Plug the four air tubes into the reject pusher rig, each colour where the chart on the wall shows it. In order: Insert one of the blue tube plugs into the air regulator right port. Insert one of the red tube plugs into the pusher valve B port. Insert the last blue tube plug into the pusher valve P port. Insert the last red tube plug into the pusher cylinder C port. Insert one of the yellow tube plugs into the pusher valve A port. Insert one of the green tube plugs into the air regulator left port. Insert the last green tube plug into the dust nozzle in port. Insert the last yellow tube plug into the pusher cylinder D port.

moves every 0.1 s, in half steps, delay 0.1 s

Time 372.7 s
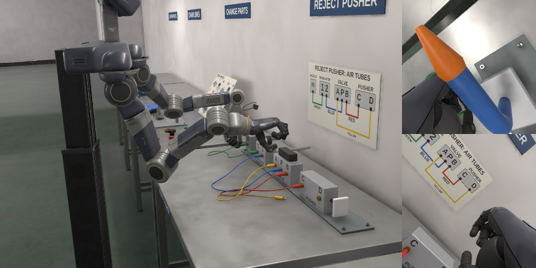C514 R563595590562579503573441534014t517526606i517567607m506544575r490540566l478539559e463616610 L540641741513582444539444427000t514461607i519446609m507457572r490459563l479460557e467592756

L530494508500484507500m500500497r500500497l501500498
L528494509t506487492m500500497l501500498
L520496507500498500500m500500497r500500497l500500498
Lm500500497l500500498
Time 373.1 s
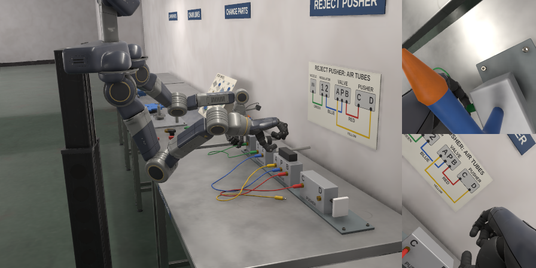C514 R563595590562579503573441534014t517526606i517567607m506544575r490540566l478539559e463616610 L541641741513582444547445431000t512459605i519446609m507457568r490459560l479460555e470590754

Lm500500497r500499497l500500498
L517496506500502496500
L510496506503512489500m500500497r500499498l500499498
L502498503504524484500
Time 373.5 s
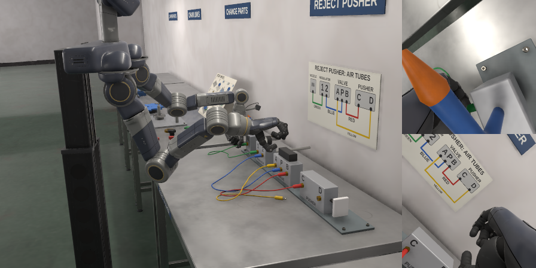C514 R563595590562579503573441534014t517526606i517567607m506544575r490540566l478539559e463616610 L541641741514582444545444430000t513459605i519446609m507457565r490459558l479460553e470591754

L494500501505528481500
L487500498505526481500m500499499r499499499l500499499e462512515
L489498497503516489500e476506511
Lr499499499
